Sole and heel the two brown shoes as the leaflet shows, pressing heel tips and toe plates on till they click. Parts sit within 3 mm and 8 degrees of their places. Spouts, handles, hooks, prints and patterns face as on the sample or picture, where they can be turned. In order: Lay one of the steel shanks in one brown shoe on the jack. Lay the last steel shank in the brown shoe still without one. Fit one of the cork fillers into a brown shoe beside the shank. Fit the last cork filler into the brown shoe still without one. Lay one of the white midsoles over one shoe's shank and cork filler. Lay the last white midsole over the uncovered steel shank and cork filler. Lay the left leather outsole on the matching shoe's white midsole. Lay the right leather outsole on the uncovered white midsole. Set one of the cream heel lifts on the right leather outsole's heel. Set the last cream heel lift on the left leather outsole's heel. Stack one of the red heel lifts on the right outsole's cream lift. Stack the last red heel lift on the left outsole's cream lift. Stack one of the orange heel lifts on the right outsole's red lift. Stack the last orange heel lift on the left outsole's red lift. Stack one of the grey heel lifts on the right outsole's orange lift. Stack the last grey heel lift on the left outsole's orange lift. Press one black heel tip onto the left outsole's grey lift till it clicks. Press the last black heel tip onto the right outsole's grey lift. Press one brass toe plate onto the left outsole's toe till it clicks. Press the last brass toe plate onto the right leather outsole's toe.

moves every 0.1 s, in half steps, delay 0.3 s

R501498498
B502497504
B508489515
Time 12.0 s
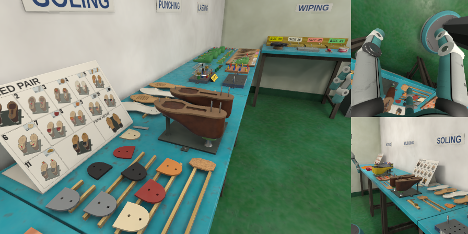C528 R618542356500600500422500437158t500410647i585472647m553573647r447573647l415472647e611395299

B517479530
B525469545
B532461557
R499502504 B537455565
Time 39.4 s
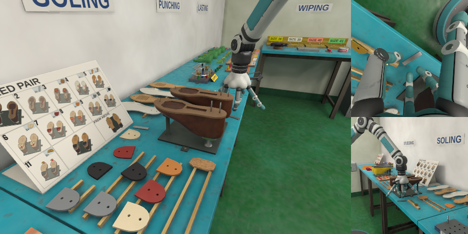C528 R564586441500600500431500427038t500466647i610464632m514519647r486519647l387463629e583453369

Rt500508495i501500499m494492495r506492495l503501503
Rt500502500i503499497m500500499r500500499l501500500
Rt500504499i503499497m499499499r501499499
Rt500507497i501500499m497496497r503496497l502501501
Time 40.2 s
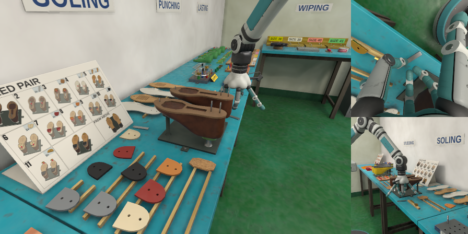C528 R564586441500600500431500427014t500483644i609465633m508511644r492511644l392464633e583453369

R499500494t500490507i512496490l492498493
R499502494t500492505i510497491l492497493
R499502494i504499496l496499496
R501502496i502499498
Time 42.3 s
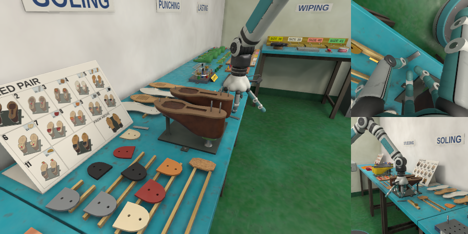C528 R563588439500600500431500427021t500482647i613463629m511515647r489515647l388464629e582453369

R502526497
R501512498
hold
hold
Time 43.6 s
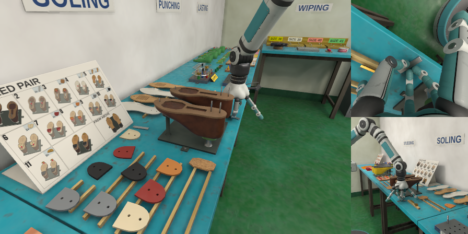C528 R563596439500600500431500428011t500487644i609464633m508511645r492511645l390464631e582458372

Rm497496500r503495500
Rm497495500r500500499
Rt500502499m498499498r501499498
Rt500506498i497501503m497497497r503497497l502500502
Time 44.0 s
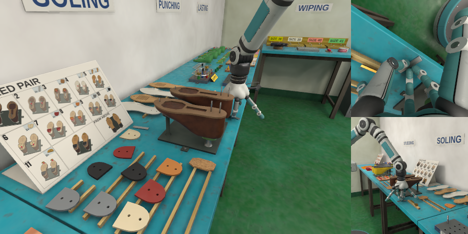C528 R563596439500600500431500428009t500486647i613463629m507510647r493510647l387464629e582458372

Rt500507497i494502505m497497496r504496497l506502505
Rr504496498l507502506
Ri494502505l506502505
R501498498i494502505l506502505
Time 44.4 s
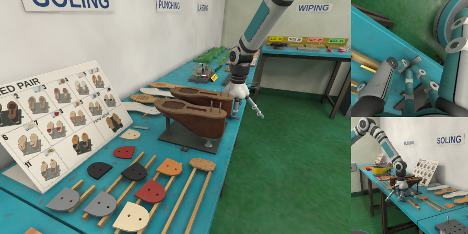C528 R563596439500600500431500428007t500487646i612464630m507508646r493508646l388464630e582458372

Ri494502505l506502505
Ri494502504l506502504
R501496498l503501502
Ri497501502
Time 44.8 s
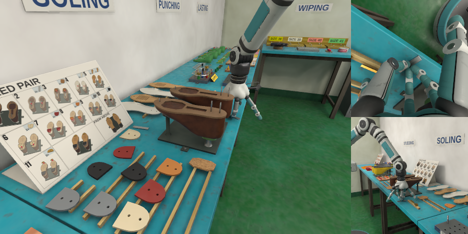C528 R563596439500600500431500428005t500489645i604466637m507508646r494507646l395466636e582458372

R501494498i496501502l503501502
R502490497i496502503
R502488497
R501486498i497501501
R501486498i499500500
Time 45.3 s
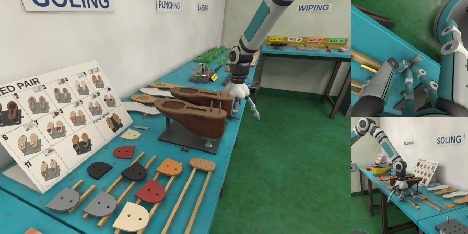C528 R563596439500600500431500428004t500489645i598468640m507507646r494507646l400468640e582458372

R500488497
Ri499500500
R501496498
hold
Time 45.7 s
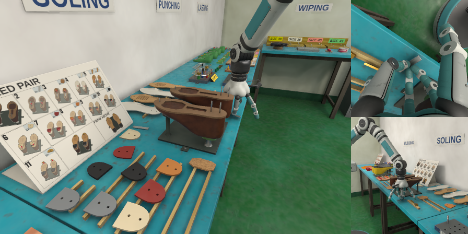C528 R563593439500600500431500428004t500489645i594470643m507507646r494507646l403469641e582456371

hold
hold
R500490497
R498482496
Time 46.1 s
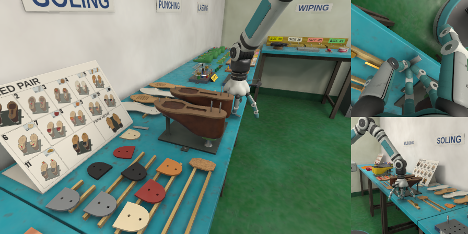C528 R563593439500600500431500428004t500489645i593470643m507507646r494507646l403469641e582456371

R496468495
R493452493500498500500
R486430492500496500500
R481416489500494500500
R472404485500490500500
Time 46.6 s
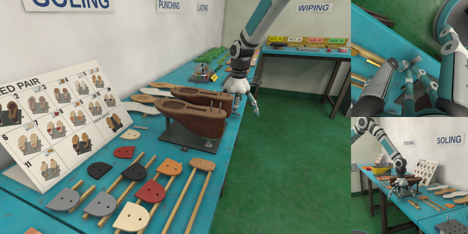C528 R563590438500600500431500428004t500489645i593470643m507507646r494507646l403469641e582454370

R465400480500488500500
R454404475500486500500
R446410472500482500500
R438416471500480500500
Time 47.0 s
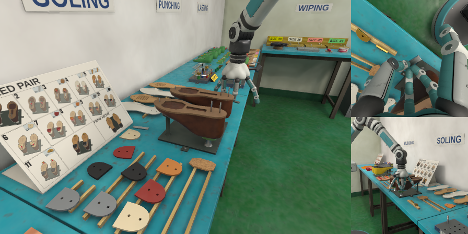C528 R559573437500600500434500425004t500489645i593470643m507507646r494507646l403469641e582444362

R436422469500480500500
R440436470499482502500
R448454473499482502500
R459482478498486499500
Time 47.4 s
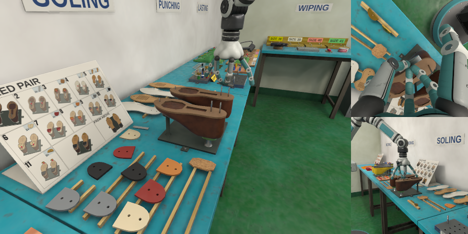C528 R547554431500600501444501417004t500489645i593470643m507507646r494507646l403469641e580436351

R468508482500490500500
R479536488499494502500
R489552492499496502500
R493558495
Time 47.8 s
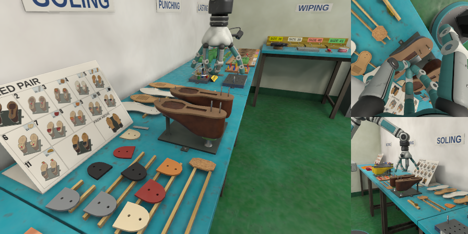C528 R535544426500600500455501411004t500489645i593470643m507507646r494507646l403469641e577433346

R497550498500498500500
R500534497
R501518498
hold
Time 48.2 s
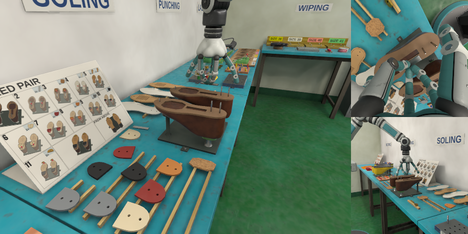C528 R532554424500600500458500409004t500489645i593470643m507507646r494507646l403469641e574436349

R501500498
hold
hold
hold
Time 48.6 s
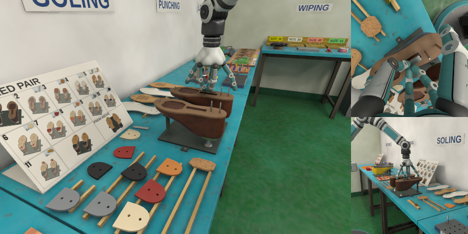C528 R532559424500600500459500409004t500489645i593470643m507507646r494507646l403469641e572438351

hold
hold
R503498500
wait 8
R502500497502500501500
R502502497502500504500
R503504500503500507500
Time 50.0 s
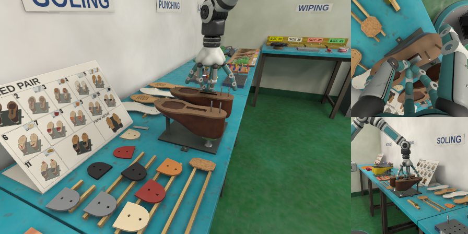C528 R532559424500600500459500409004t500489645i593470643m507507646r494507646l403469641e572438351

R503508500504500508500
R501508498
R502506497
R504502498
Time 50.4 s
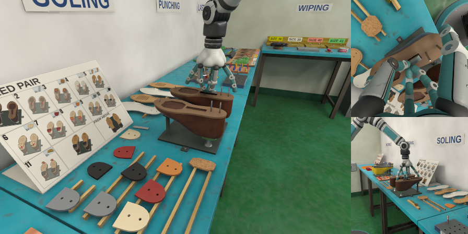C528 R532560424497600501459500409004t500489645i593470643m507507646r494507646l403469641e573438351

R505500496
R505498496
hold
hold
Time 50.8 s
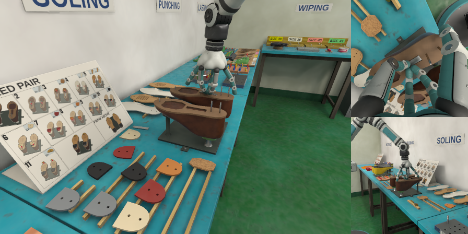C528 R532562424495600502459500409004t500489645i593470643m507507646r494507646l403469641e573438351

Rm497499499
Rt500496503i520494486m499503502r501502501l485495488
Rt500500503m497500502r503498503
Rt500501502m497499501
Rt500504501i506498495m495496503r504496502l494498495
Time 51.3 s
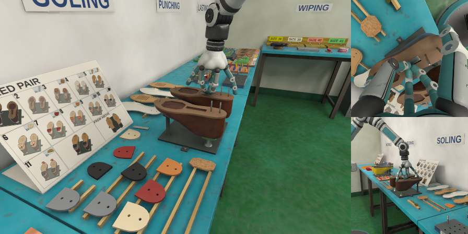C528 R532562424495600502459500409001t500492644i593470643m507506645r494506645l403469641e574437351

Rt500499500m496498501r502500500
Rt500495499m502507499r496508497
Rt500492499m504511495r497508496
Rm504512493r498507495
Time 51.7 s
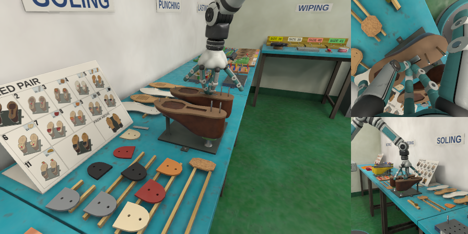C528 R532561424495600502459500409001t500491647i612464630m507506649r495505649l388464630e574437351

Rm505511496r498506498
Rm502504501r498504500
Rt500496501m502501503r497504501
Rt500496501m501500502
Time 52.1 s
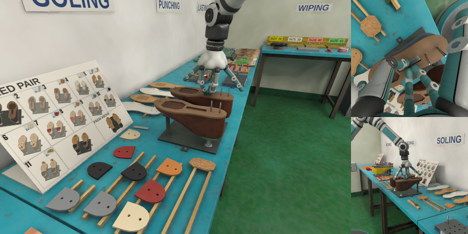C528 R532562424495600502459500409011t500485646i613464629m508511645r492510646l387463629e574438351

Rt500496501
Rt500499500
hold
Rm501500501
